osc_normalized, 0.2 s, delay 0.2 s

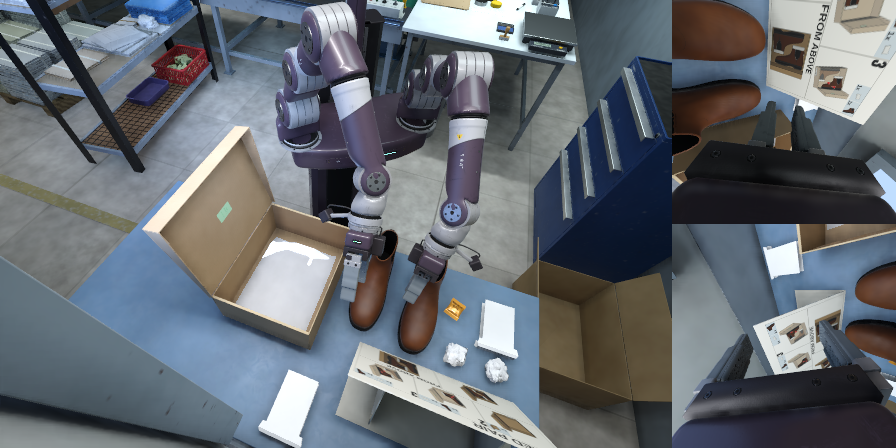R 568 -178 1097, 58 -28 -77, -60 48 -63, 94. L 588 -38 1021, 32 -41 -85, 66 -55 51, 25. Base. Camera 848 -319 1727, -56 19 -80, 27 96 4

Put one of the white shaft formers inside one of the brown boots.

[0.003, 0.003, 0.000, 0.000, 0.000, 0.000, -1.00, 0.002, 0.004, 0.000, 0.000, 0.000, 0.000, 0.48, 0.237, 0.181, -0.050]
